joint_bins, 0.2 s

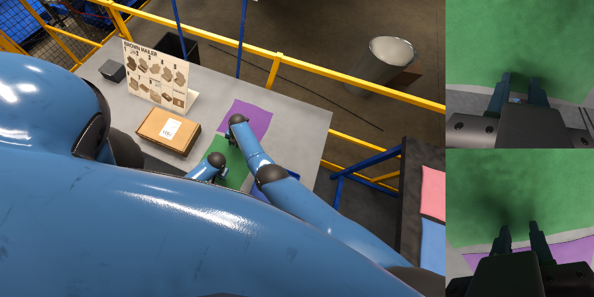R joints -42 34 39 0 -73 -137, 476 135 30, 0 0 -100, 3 100 0, 30. L joints -21 -22 109 0 -86 19, 278 140 29, 1 0 -100, -3 -100 0, 30. Torso joints 774. Base. Camera 84 25 896, 36 17 -92, 42 -91 0

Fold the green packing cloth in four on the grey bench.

128 135 109 128 138 129 82 128 128 123 128 133 127 80 128 128 128 128
